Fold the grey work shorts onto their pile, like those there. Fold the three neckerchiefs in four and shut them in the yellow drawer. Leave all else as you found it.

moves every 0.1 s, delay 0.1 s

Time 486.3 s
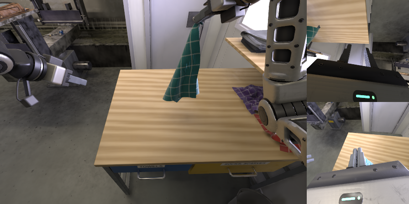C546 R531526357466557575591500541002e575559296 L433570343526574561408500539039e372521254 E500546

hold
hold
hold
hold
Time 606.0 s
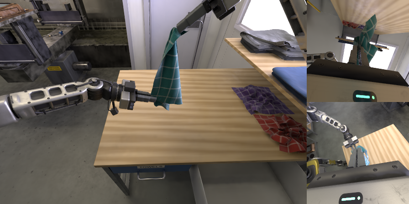C546 R516529345427567514518500598002e590539295 L501588339594531511489500599008e397554286 E500546

hold
hold
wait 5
R499501498500501499500 L496498498500500502500
R498503496500501498500 L490495496500501504500
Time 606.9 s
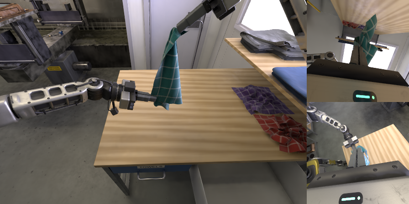C546 R516529345427567514519500598002e590539295 L501588339594531510489500599002e397554286 E500546

R496504494499502497500 L483492493499501507500
R495506492499502496500e503495499 L478491491499501510500
R493507490499503495500e503495499 L473489489499501512500
R493508488499503494500e502498499 L471488488498501513500
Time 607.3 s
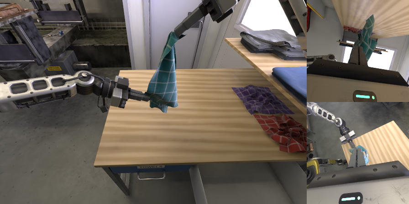C546 R514531342431571515522500598002e591538294 L493585336590542509490499599002e392546284 E500546

R492509488498503494500e500499500 L470487488498501514500
R492509488498504494500e498500501 L470488489499501514500
R492509488498504494500e497498502 L471489489499501514500
R492510488499503494500 L472489489498501514500
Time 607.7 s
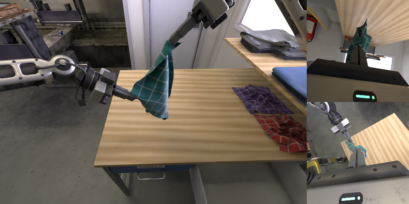C546 R510534337438577517527500596002e590537295 L480579331580560508491499600002e385533279 E500546

R492510489499503494500 L472489489498501514500
R492509489498504495500 L473489490498501514500
R492510488498503495500 L474490490499501514500
R492511488498503495500 L475490490499501514500
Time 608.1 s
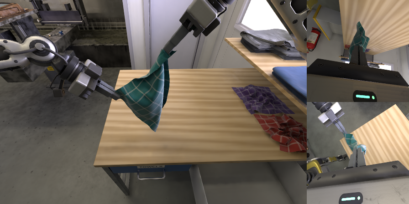C546 R507538332446582518532500595002e589536296 L468574327566575505492500600002e381524274 E500546

R492511489498502495500 L476490491499501514500
R491511489498502496500 L475490491499501514500
R491512489498503496500 L475491491499501514500
R491512489498503495500 L476491491499501514500
